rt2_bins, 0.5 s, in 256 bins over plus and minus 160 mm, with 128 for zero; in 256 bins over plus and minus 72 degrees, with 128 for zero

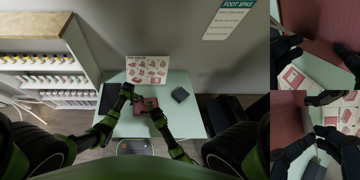R 432 -119 164, 82 4 -57, 57 3 82, 0, tips 0 -6 144, 12 5 146, -12 6 146. L 483 -44 115, -2 -64 -77, 4 77 -64, 48, tips 0 39 147, 12 -26 146, -12 -26 146. Base. Head 0 60. Camera 97 -3 976, 50 0 -87, 0 -100 0

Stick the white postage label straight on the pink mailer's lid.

0 131 129 117 128 130 128 255 128 128 128 128 128 128 128 128 128 129 129 132 128 128 128 150 128 114 129 128 128 128 128 128 128 128 128 128 128 128
